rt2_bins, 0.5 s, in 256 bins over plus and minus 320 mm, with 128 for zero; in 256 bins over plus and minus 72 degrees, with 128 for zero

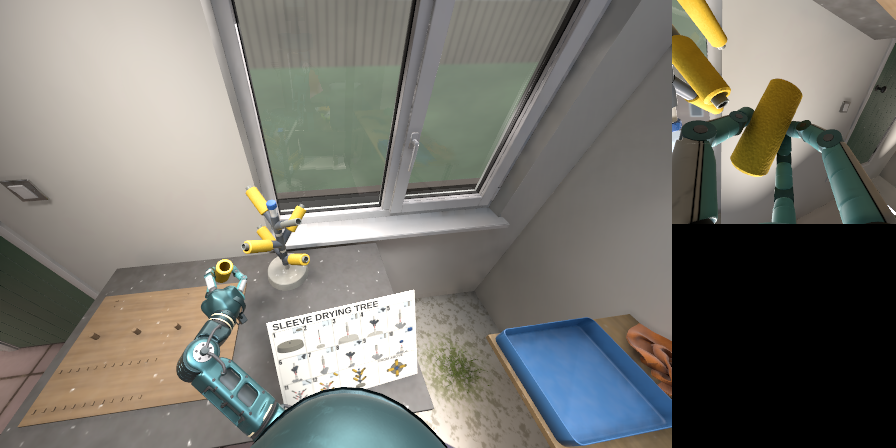R 433 408 304, 75 66 -6, -61 73 32, 29, tips 0 -47 154, 9 5 153, -9 5 153. Base. Head 8 43. Camera 112 12 851, 72 10 -68, 14 -99 0

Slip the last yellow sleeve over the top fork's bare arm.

0 143 88 164 154 128 106 231 128 128 128 128 128 128 128 128 128 128 128 128 128 128
